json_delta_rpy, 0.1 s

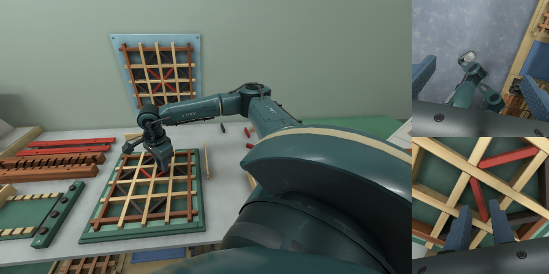R 450 -254 62, 0 0 -100, 100 -2 0, 24. L 309 387 147, 0 0 -100, 72 -69 0, 110. Base. Head -50 38. Camera 85 -66 494, 51 -60 -62, -77 -64 0

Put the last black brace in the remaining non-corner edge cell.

{"right": {"position": {"x": 0.6, "y": -18.2, "z": 2.2}, "rotation": {"roll": 0.0, "pitch": -0.7, "yaw": -5.7}, "grip": 0.23}}
